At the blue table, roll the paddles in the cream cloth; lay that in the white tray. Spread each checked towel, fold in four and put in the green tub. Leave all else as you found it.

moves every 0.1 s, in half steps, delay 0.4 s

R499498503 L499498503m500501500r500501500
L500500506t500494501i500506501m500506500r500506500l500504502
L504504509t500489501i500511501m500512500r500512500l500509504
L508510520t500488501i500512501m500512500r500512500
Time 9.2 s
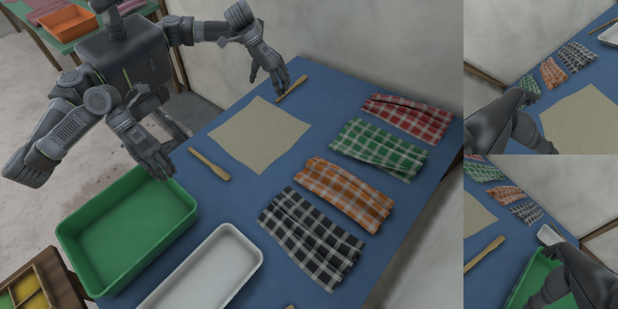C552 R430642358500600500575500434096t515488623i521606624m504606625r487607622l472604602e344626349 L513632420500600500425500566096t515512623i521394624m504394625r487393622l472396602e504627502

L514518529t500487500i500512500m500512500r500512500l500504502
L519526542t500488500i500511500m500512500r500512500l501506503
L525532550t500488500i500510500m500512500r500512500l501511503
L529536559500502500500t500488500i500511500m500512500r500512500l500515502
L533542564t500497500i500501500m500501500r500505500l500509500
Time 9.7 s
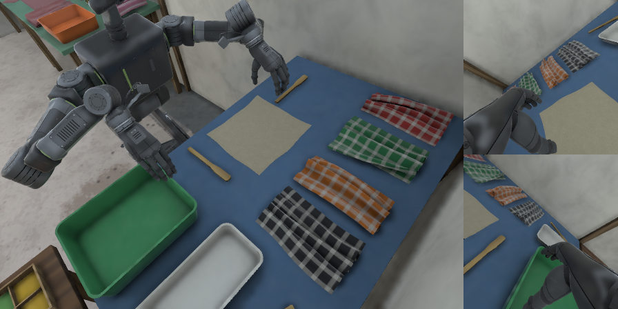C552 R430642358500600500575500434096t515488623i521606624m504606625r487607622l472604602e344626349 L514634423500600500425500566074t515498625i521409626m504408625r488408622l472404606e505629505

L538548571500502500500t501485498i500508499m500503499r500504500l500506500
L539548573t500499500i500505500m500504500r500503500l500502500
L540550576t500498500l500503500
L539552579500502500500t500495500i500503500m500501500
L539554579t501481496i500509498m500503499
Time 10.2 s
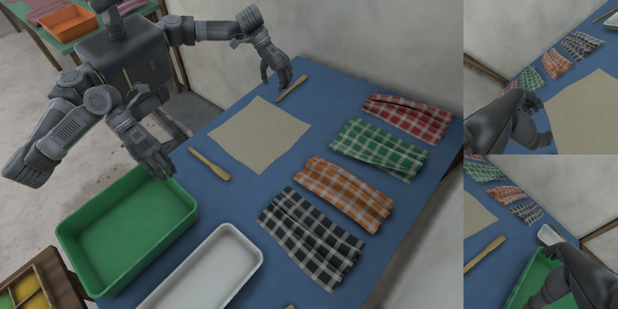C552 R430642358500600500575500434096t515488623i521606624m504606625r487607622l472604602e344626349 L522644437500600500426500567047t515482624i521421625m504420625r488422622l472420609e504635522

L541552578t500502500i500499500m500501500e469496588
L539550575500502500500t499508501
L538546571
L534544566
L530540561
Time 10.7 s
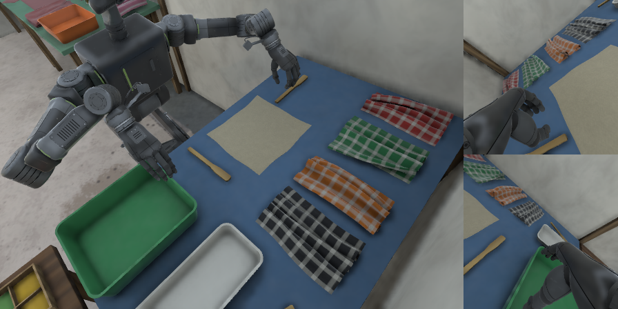C552 R430642358500600500575500434096t515488623i521606624m504606625r487607622l472604602e344626349 L533657456500600500427500568026t516470623i521431625m504426625r488425622l472423609e498638544

L526534552
L523528545
L516520533
L509514522500502500500
L505506513
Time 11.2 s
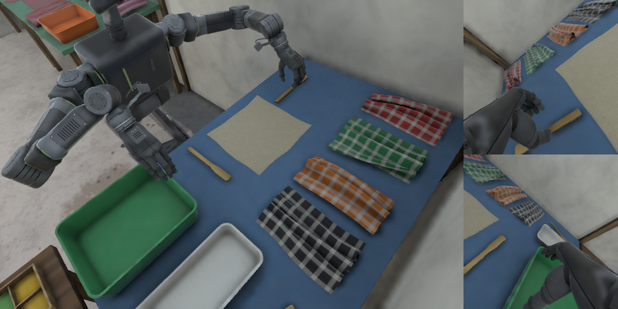C552 R431642358500600500575500434096t515488623i521606624m504606625r487607622l472604602e344626349 L541668471500600500427500569040t515480624i521426626m504426625r488425622l472423609e492635558

hold
hold
hold
hold
hold
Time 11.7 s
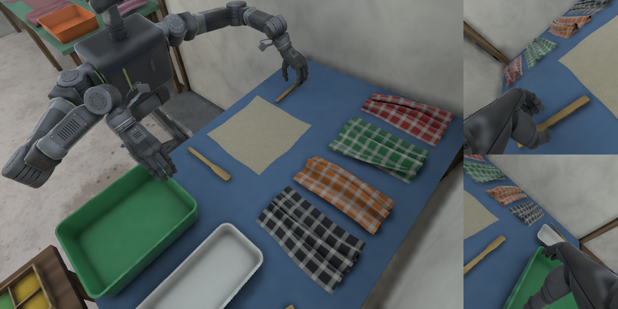C552 R431642358500600500575500434096t515488623i521606624m504606625r487607622l472604602e344626349 L544672476500600500428500569040t515480624i521426626m504426625r488425622l472423609e490633562

L496496500
L496494500
L496494500
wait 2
L498498501
L498502501
L498510501
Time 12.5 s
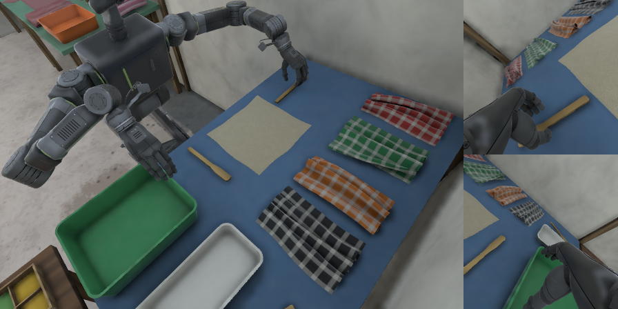C552 R431642358500600500575500434096t515488623i521606624m504606625r487607622l472604602e344626349 L544671476500600500428500569040t515480624i521426626m504426625r488425622l472423609e490633562

L497518499
L499524498
L498528496
L499530498
L497524499
L498514501500498500500
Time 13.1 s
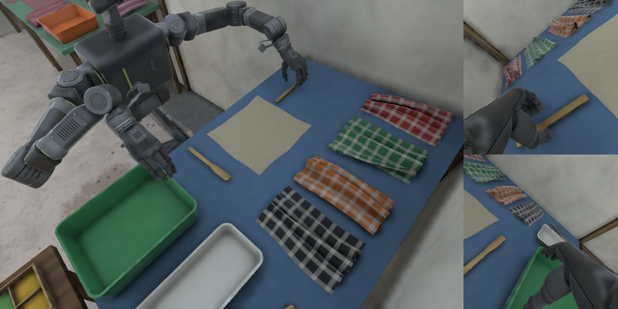C552 R431642358500600500575500434096t515488623i521606624m504606625r487607622l472604602e344626349 L544674476500600500428500569040t515480624i521426626m504426625r488425622l472423609e489634562

L497506499
hold
hold
hold
Lt500495500i500505500m500505500r500505500l500505500
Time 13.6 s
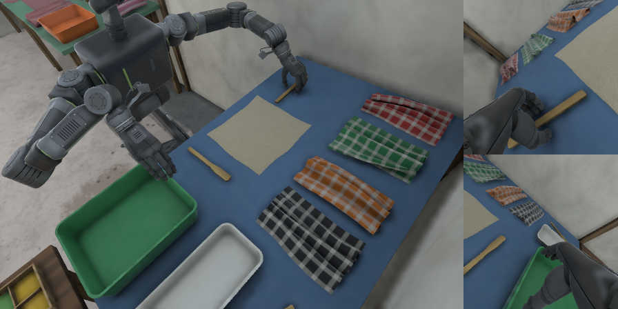C552 R431642358500600500575500434096t515488623i521606624m504606625r487607622l472604602e344626349 L544680476500600500427500569040t515480624i521426625m504426625r488425622l472423609e489635562

L498500501
Lt500495500i500505500m500505500r500505500l500505500
Lt500496500i500506500m500505500r500505500l500505500
Lt500496500i500506500m500505500r500505500l500505500
Lt500496500i500506500m500505500r500505500l500505500
Lt500496500i500507500m500505500r500505500l500505500
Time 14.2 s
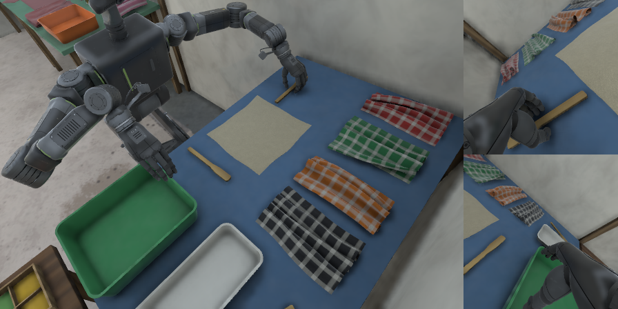C552 R431642358500600500575500434096t515488623i521606624m504606625r487607622l472604602e344626349 L544680475500600500427500569031t515476624i521429626m504431625r488430622l472428609e489635562

Lt500496500i500507499m500505500r500505500l500505500
Lt500501500i500508499m500500499r500506500l500505500
Lt500499499i500503499m500501499r500501500l500505500
Lt501491498i500504499m500503499r500502499l500504500
Lt501483496i500506498m500504499r500502499
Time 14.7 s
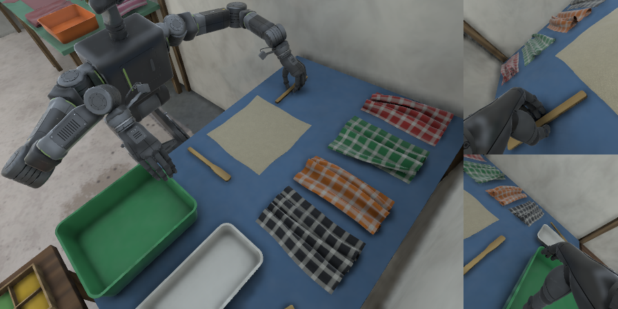C552 R430642358500600500575500434096t515488623i521606624m504606625r487607622l472604602e344626349 L544679475500600500427500569020t515472625i521437626m504437626r488437622l472436609e489635562

Lt502480494i500509497m500505498
Lt501481494
Ll501501500
Lm500506498r501503499
hold
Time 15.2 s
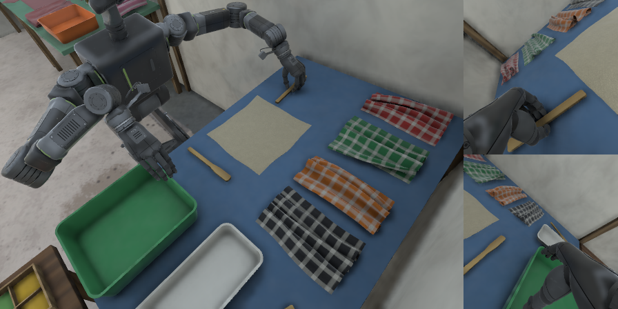C552 R430642358500600500575500434096t515488623i521606624m504606625r487607622l472604602e344626349 L544680476500600500427500569018t515471624i521439626m504438625r487439622l472442609e489635562

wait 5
L497492499
L497482499
L496468495
L494460496
L492462492
L492470490500502500500
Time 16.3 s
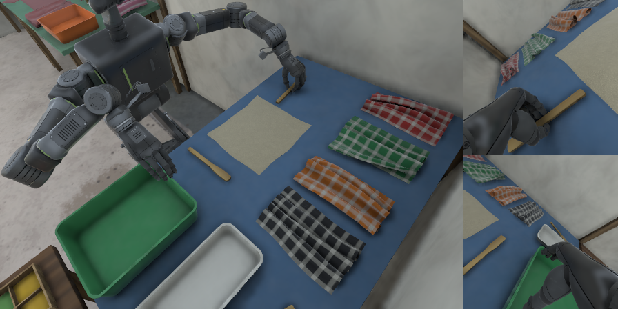C552 R431642358500600500575500434096t515488623i521606624m504606625r487607622l472604602e344626349 L544679476500600500427500569018t516471624i521438626m504438625r488439622l473442609e489635562

L491482482t500483495i499510497
L487490473
L479496459
R497498499 L472498447500502500500
L465498432500504500500
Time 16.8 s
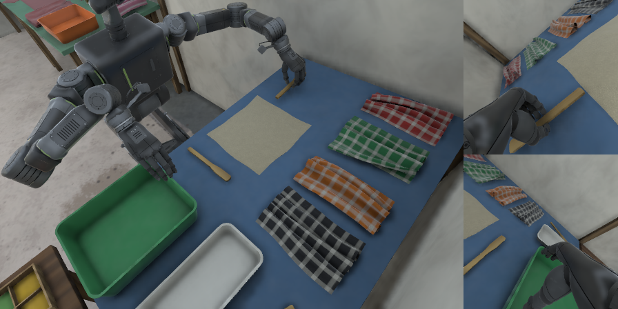C552 R431642358500600500575500434096t515488623i521606624m504606625r487607622l472604602e344626349 L543672474500600500428500569018t516471624i521438626m504438625r488439622l473442609e491635560

L463496420e527526439
L459498411499504498500e527526430
L454496404499504498500
L451498401500504500500
L452496399500504500500
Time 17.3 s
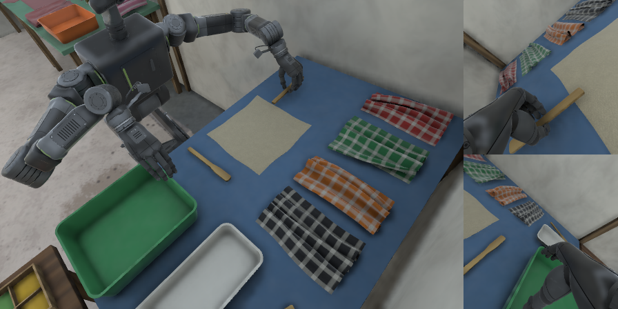C552 R431642358500600500575500434096t515488623i521606624m504606625r487607622l472604602e344626349 L537671462500600500429500570018t516471624i521438626m504438625r488440622l473442609e495641550

L452498401
L454496404499504498500t499483495m501507497r500501500
L456498410
L459498415500504500500
L463498427e502500426
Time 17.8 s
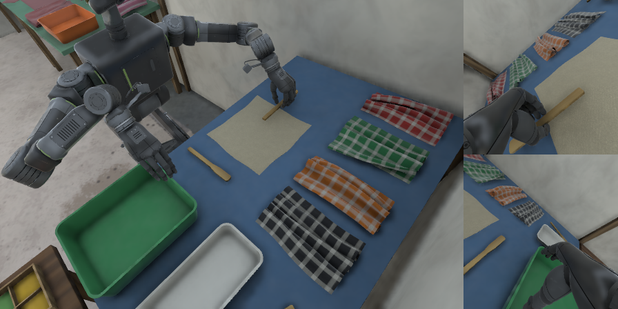C552 R430642358500600500575500434096t515488623i521606624m504606625r487607622l472604602e344626349 L526671438500600500431500572018t516471624i521438626m504438625r488440622l473442609e500647529

L468498438
L476498453
L483498468
L491500482499502498500
L494506490
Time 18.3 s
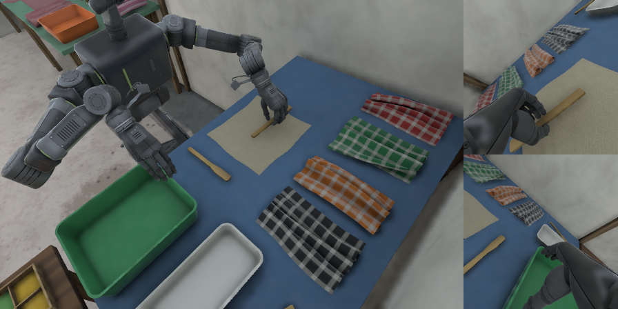C552 R430642358500600500575500434096t515488623i521606624m504606625r487607622l472604602e344626349 L516671417500600500433500574018t515471624i521438626m504438625r488439622l473442609e501649509

L496516495
L497522497
L497524497
L497522497
L497518499
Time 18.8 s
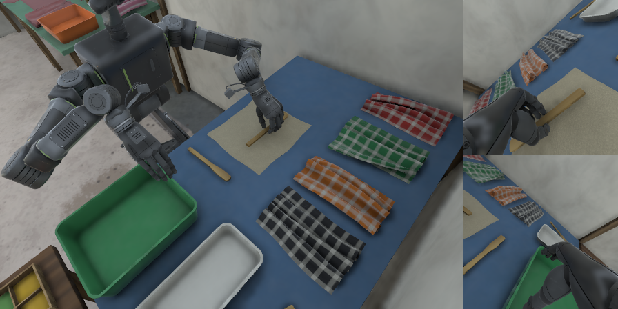C552 R430642358500600500575500434096t515488623i521606624m504606625r487607622l472604602e344626349 L513672411501600500434500575018t515471624i521438626m504438625r488439622l473442609e500650504

L497512499
hold
hold
L501498502
hold
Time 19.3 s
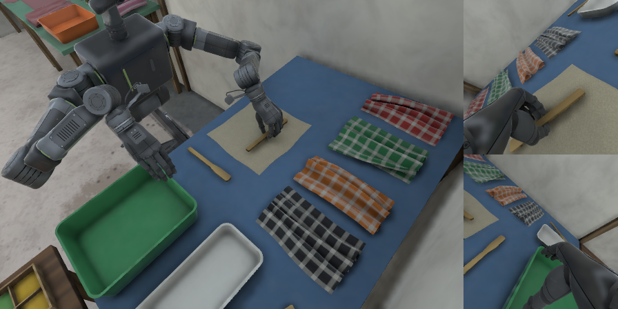C552 R430642358500600500575500434096t515488623i521606624m504606625r487607622l472604602e344626349 L513678410501600500434500575018t515471624i521438626m504438625r488439622l473442609e499652504

hold
hold
L499498503
L500498504
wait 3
Lt499487497i500507498m500506498
Lt500496499i500502499m500502499r500501500
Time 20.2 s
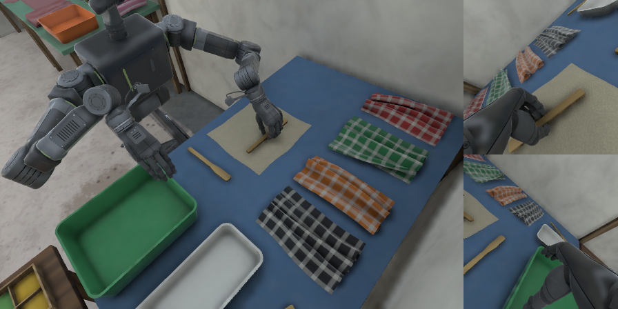C552 R430642358500600500575500434096t515488623i521606624m504606625r487607622l472604602e344626349 L513679410501600500434500575018t515471624i521438626m504438625r488439622l473442609e499652505

Lt500501500i500499500m500499500r500499500
Li500498500m500498500r500498500l500498500
Lt500501500i500498500m500498500r500497500l500497500
L501498502t500502500i500498500m500497500r500497500l500497500
Lt500505500i500494500m500494500r500493500l500493500
Lt500505500i500493500m500493500r500492500l500491500
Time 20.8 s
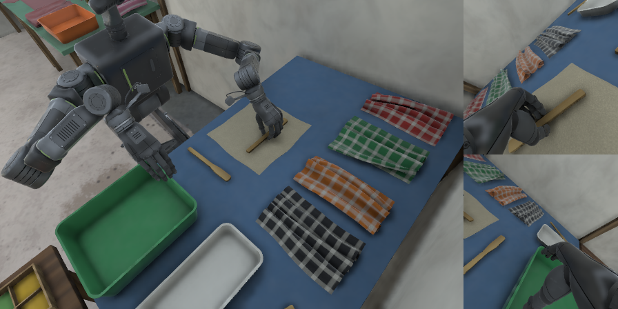C552 R430642358500600500575500434096t515488623i521606624m504606625r487607622l472604602e344626349 L513679410501600500434500575021t515473625i521437626m504437625r488439622l473442609e499652505

Lt500503500l500490500
Ll500492500
hold
hold
hold
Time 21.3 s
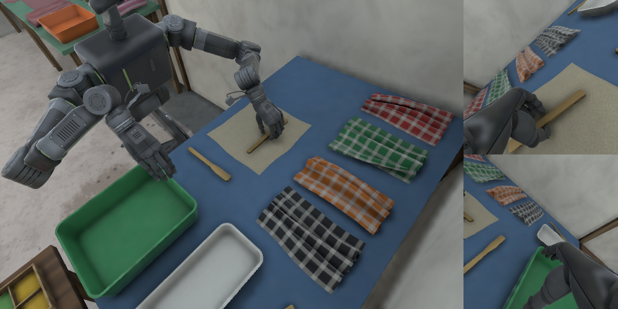C552 R430642358500600500575500434096t515488623i521606624m504606625r487607622l472604602e344626349 L513679410501600500434500575033t515478625i521430626m504430625r488430622l473433609e499652505

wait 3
L499492503
L499484503
L500472504
L502464504
L502462506
L502464506
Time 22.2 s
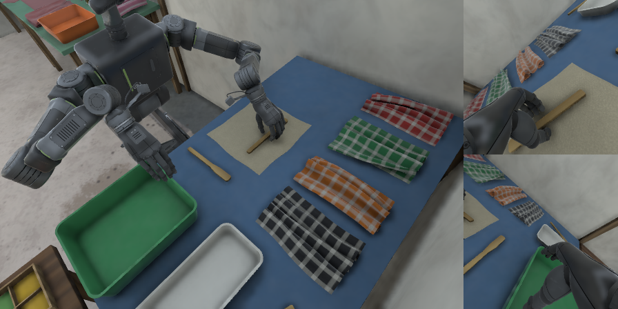C552 R430642358500600500575500434096t515488623i521606624m504606625r487607622l472604602e344626349 L513678410501600500434500575035t515478625i521429626m504429625r488428622l473426609e499652505

L507468512
L515472522
L529476538
L541476552
L553476565
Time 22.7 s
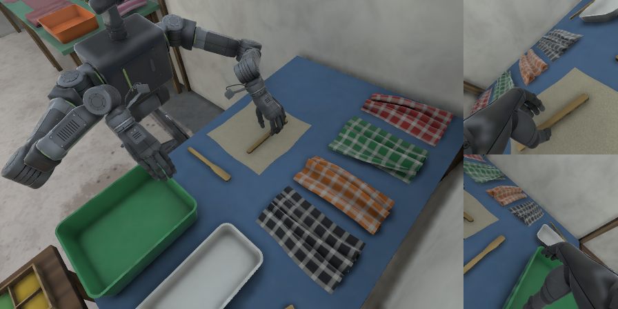C552 R430642358500600500575500434096t515488623i521606624m504606625r487607622l472604602e344626349 L513671411501600500434500575035t515478625i521429626m504429625r488428622l473426609e501649504

L558478573e505480565
L566478581
L567476585500502500500
L570480586
L569480584
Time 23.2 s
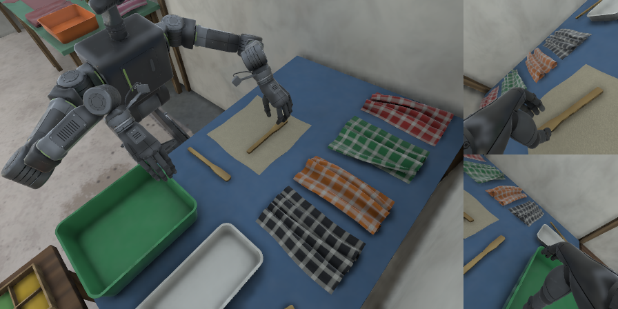C552 R430642358500600500575500434096t515488623i521606624m504606625r487607622l472604602e344626349 L524665423501600500434500575035t515478625i521429626m504429625r488428622l473426609e502645515

L567482583
L560482577
L554486568
L545488557500502500500
L532492541
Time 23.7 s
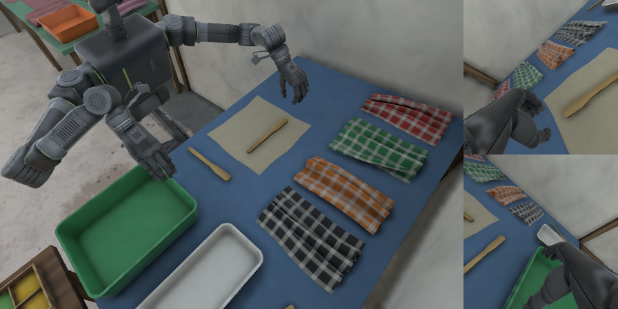C552 R430642358500600500575500434096t515488623i521606624m504606625r487607622l472604602e344626349 L540660442500600500434500575035t515478625i521429626m504429625r488428622l473426609e502641531

L520494527
L508496514
hold
L498496501
hold
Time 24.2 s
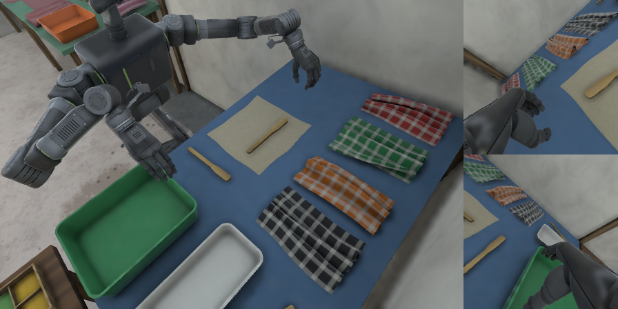C552 R431642358500600500575500434096t515488623i521606624m504606625r487607622l472604602e344626349 L551658455500600500435500576035t515478625i521429626m504429625r488428622l473426609e500639537

hold
hold
hold
L497498499
hold
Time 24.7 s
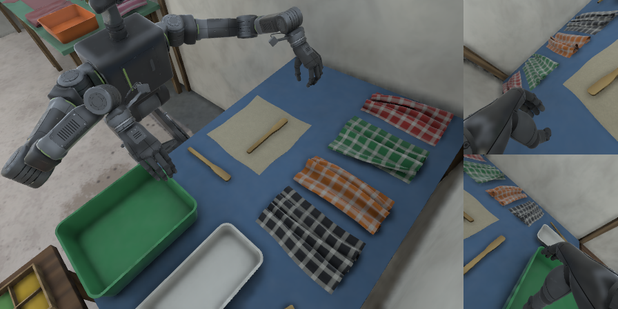C552 R431642358500600500575500434096t515488623i521606624m504606625r487607622l472604602e344626349 L552658456500600500435500576035t515478625i521429626m504429625r488428622l473426609e500639538

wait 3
R498502505502500499500
R501506513508500499500
R502512521514500497500
R503516529520500496500e494504500
R503522540526500496500e489502500
R505524548533502495500e492502501
R505528559539504495500e492508501
R505528569548506495500e490510502
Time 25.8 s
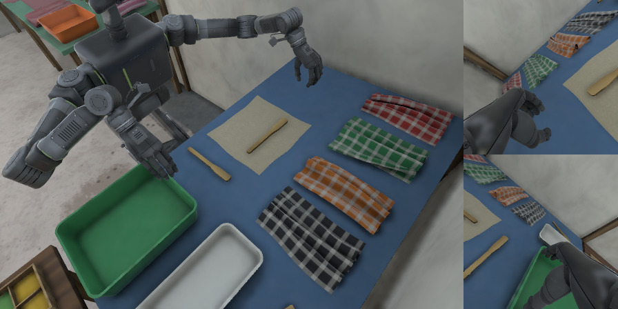C552 R431644361501600506575503434096t515488623i521606624m504606625r487607622l472604602e344627349 L552658456500600500435500576035t515478625i521429626m504429625r488428622l473426609e500639538

R503524576555508497500e490510502
R505518585562512498500e490510502
R505512591571514499500e490510502
R508500598579518502500e492512501
R511486599587522505500e492512501
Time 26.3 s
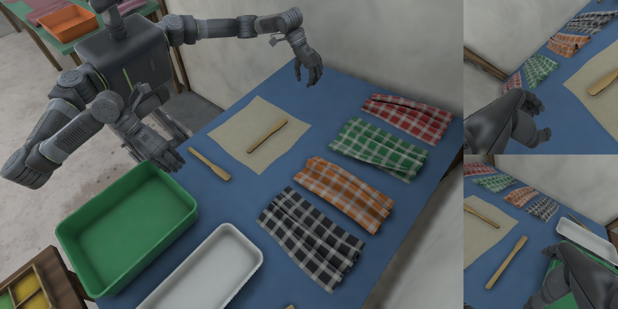C552 R433650376506593537573521436096t515488623i521606624m504606625r487607622l472604602e341628349 L552658456500600500435500576035t515478625i521429626m504429625r488428622l473426609e500639538

R517468599592526508500e498512501
R526452593600530511500e503512501 Le501494502
R536436582603532514500e513514501
R551420566606534517500e522512500
R562414546608536520500e532512500
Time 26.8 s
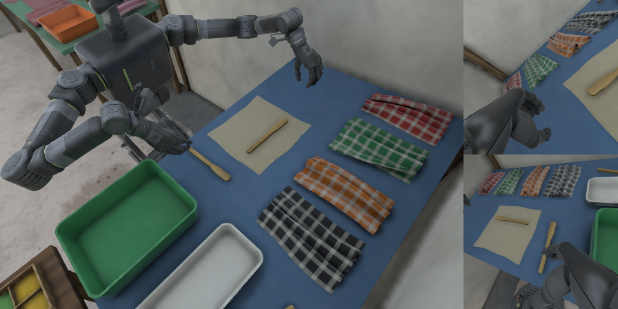C552 R436649401514553584564559451096t515488623i521606624m504606625r487607622l472604602e339631350 L552658456500600500435500576035t515478625i521429626m504429625r488428622l473426609e500639537

R573412524607536523500e539510499
R580418506605538524500e543510500
R586428488605538528500e550510501
R591444473602540532500e555508503
R595462458600540537500e561506505
